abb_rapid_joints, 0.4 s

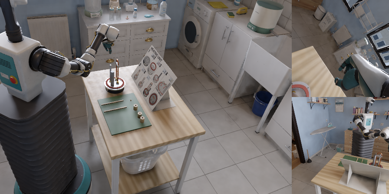R joints 49 -8 73 19 -92 -58, 642 -92 246, 21 -10 -97, 43 90 0, 13, tips 15 27 124, 15 67 126, 6 43 74, -10 40 66, -21 40 59. Torso joints 428. Base. Camera -731 -965 1233, 70 28 -65, 44 -89 9
MoveAbsJ [49.0,-8.5,73.3,19.3,-91.8,-58.2], vmax, fine, tool0;
g_MoveTo 12.6;
Set_thumb [14.9,27.4,124.4];
Set_index [15.4,66.9,125.7];
Set_middle [6.4,43.0,73.9];
Set_ring [-9.9,40.3,65.6];
Set_little [-21.2,39.5,59.5];
Set_torso [428.5];
Set_base [0.0,0.0,0.0];

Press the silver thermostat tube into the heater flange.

MoveAbsJ [56.7,-11.3,61.0,16.7,-85.6,-58.2], vmax, fine, tool0;
g_MoveTo 12.7;
Set_thumb [14.7,27.6,124.4];
Set_index [15.3,66.6,125.7];
Set_middle [6.3,43.2,74.1];
Set_ring [-9.9,40.6,66.2];
Set_little [-20.7,38.8,59.8];
